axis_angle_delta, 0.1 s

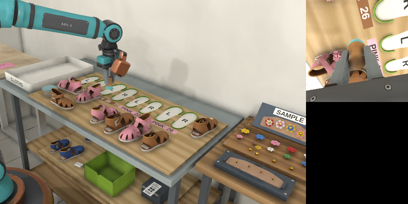R 592 -130 145, -1 1 -100, 100 6 -1, 24. Base. Camera -169 -1122 675, 65 61 -45, 71 -71 7

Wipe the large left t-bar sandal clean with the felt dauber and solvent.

position: 3.7 -6.8 -0.1; rotation: -0.94 -0.30 -0.15 0.5; gripper: 0.0
base: 0.0 0.0 0.0
